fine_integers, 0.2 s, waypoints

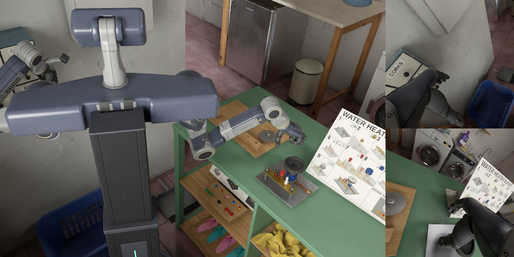R 184 -644 128, 2 0 -100, 3 -100 0, 69, tips 15 5 125, 23 88 126, 6 90 125, -10 40 66, -21 39 60. L 402 259 338, 0 0 -100, -100 0 0, 96, tips 15 12 123, 21 -106 124, 4 -106 125, -13 -107 122, -28 -102 104. Base. Camera -824 -51 1102, 76 -15 -64, -17 -98 2
18429,-64353,12794,-31385,-432,-310,6899,1482,517,12475,2348,8838,12574,635,8994,12549,-970,4019,6596,-2096,3879,5990,40219,25936,33845,22202,-22193,-29,9600,1507,1207,12306,2107,-10567,12423,400,-10621,12529,-1252,-10689,12154,-2766,-10153,10376,0,0,0

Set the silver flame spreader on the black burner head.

23353,-64303,12232,-31352,-1028,-250,4946,1482,1631,12477,2349,7822,12576,632,7780,12549,-975,4012,6592,-2069,3884,6003,40177,25916,33864,22200,-22193,-12,9600,1508,1202,12308,2107,-10567,12423,400,-10621,12529,-1252,-10689,12154,-2812,-10438,10221,-7,1,-2
